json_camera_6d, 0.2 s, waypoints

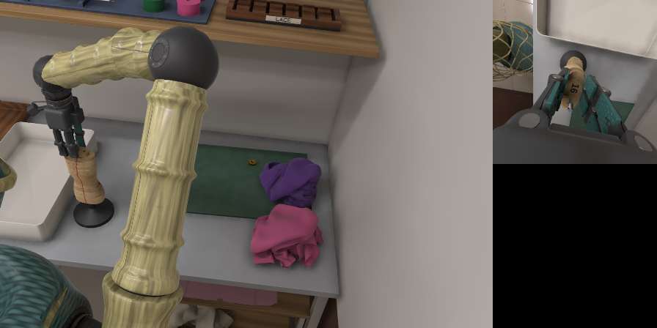R -484 -48 1166, -8 74 67, 18 -65 74, 29. Base. Camera 1058, 8 -74 -67
{"arm": {"position": [-0.484, -0.048, 1.166], "rotation": [-0.980, -0.180, 0.083, 0.182, -0.653, 0.735], "gripper": 0.029}, "base": [0.000, 0.000, 0.000]}

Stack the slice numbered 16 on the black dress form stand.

{"arm": {"position": [-0.484, -0.047, 1.167], "rotation": [-0.980, -0.183, 0.084, 0.185, -0.651, 0.736], "gripper": 0.021}, "base": [0.000, 0.000, 0.000]}
